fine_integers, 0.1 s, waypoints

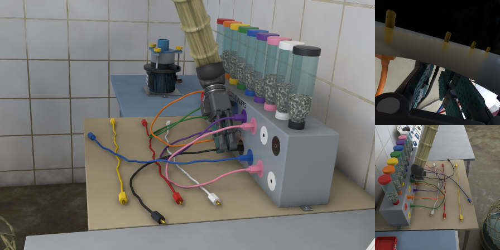R 835 -264 53, 3 -59 -81, -9 -81 59, 17. Base. Camera 327 -1335 503, 32 89 -32, 94 -32 5
83547,-26428,5268,25091,-974,693,1658,0,0,0

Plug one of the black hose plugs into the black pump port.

83763,-26488,5234,25072,-903,1098,868,3,0,-2
